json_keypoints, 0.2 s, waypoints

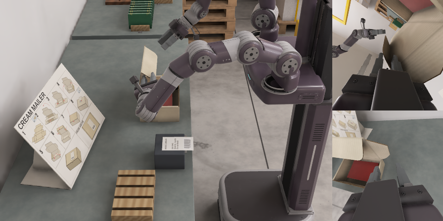R 502 -225 202, 75 25 -61, 31 -95 -1, 46. L 551 81 208, 0 -100 0, 93 0 -36, 26. Base. Camera 439 1548 1103, 3 -81 -58, -100 -1 -3
{"right": {"points": [412.6, -255.3, 275.7, 492.0, -193.4, 202.4, 512.5, -256.3, 201.5]}, "left": {"points": [550.9, 201.1, 207.9, 572.9, 81.1, 200.1, 529.5, 81.0, 216.7]}, "base": [0.0, 0.0, 0.000]}

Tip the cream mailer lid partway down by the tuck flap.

{"right": {"points": [411.8, -255.8, 275.9, 491.1, -193.9, 202.6, 511.7, -256.9, 201.6]}, "left": {"points": [546.6, 203.9, 215.2, 566.0, 83.9, 198.4, 528.0, 83.9, 233.0]}, "base": [0.0, -0.1, 0.000]}
